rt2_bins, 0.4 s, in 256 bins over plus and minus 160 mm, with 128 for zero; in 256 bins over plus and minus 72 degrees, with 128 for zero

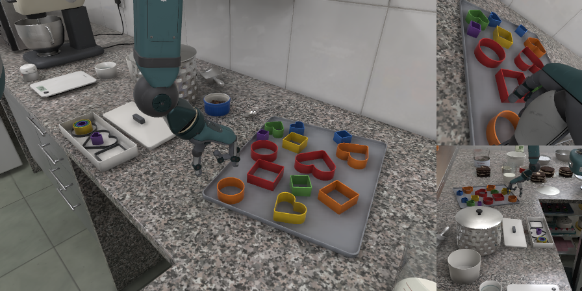R 475 -42 70, 1 7 -100, 97 -23 0, 49, tips 15 3 124, 15 90 125, 6 44 74. Base. Camera 190 -519 498, 43 71 -56, 84 -53 -3

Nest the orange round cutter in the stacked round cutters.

0 136 107 117 129 128 122 125 128 128 128 128 128 128 128 128 128 128 128 128
